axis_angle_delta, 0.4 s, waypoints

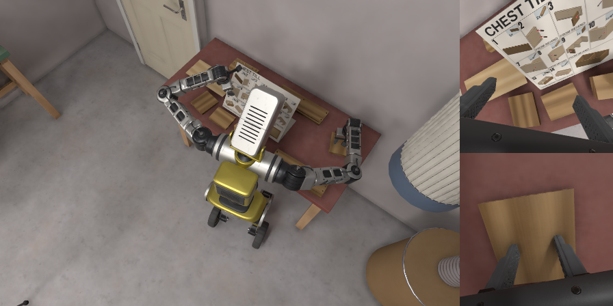R 503 -394 30, 1 0 -100, -24 97 0, 50. L 427 270 296, 47 0 -88, -71 -59 -38, 110. Base. Camera -485 -195 1580, 38 20 -90, 43 -90 -2

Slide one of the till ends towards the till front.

right position: -3.8 2.0 -1.3; rotation: 0.00 0.04 1.00 18.6
left position: 0.1 -0.1 0.0; rotation: 0.76 0.65 0.01 0.1
base: 0.0 0.0 0.0
